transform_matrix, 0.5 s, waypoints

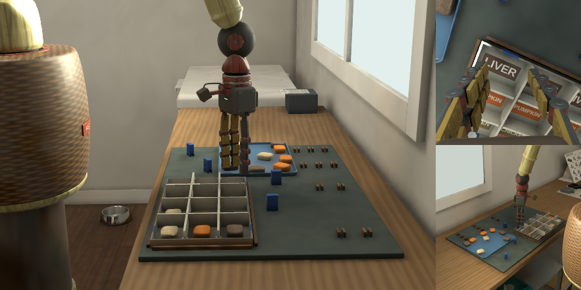R 562 -49 86, 0 -1 -100, 49 -87 1, 52. Camera 583 -1283 487, -5 96 -28, 100 5 -2
matrix: 0.873 0.488 -0.004 0.562 0.488 -0.873 -0.013 -0.049 -0.010 0.010 -1.000 0.086; gripper: 0.052

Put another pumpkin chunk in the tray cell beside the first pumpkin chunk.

matrix: 0.625 0.781 -0.001 0.674 0.781 -0.625 -0.004 0.095 -0.004 0.002 -1.000 0.075
